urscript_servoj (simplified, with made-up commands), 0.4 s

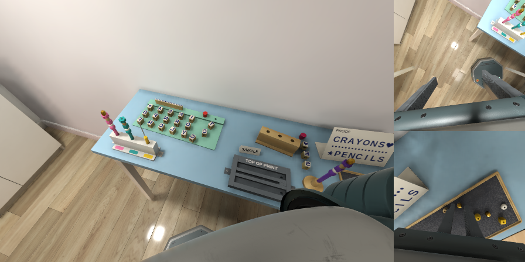R joints 99 129 -111 80 -93 76 -152, 22 -854 48, 0 0 -100, -97 -23 0, 25. L joints 117 77 -86 117 -70 114 -135, 423 456 390, 0 0 -100, 0 -100 0, 128. Torso joints 835. Base. Camera 121 -26 644, 57 -21 -80, -35 -94 0
right: servoj([1.7286, 2.2536, -1.9300, 1.3909, -1.6276, 1.3253, -2.6456])
right: rq_move(205)
left: servoj([2.0369, 1.3375, -1.4954, 2.0400, -1.2136, 1.9852, -2.3581])
left: rq_move(0)
set_torso([0.835])
set_base([0.000, 0.000, 0.0000])

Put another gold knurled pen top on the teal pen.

right: servoj([1.7595, 2.2450, -1.9972, 1.3652, -1.6318, 1.2791, -2.6538])
set_base([0.000, 0.000, -0.0004])
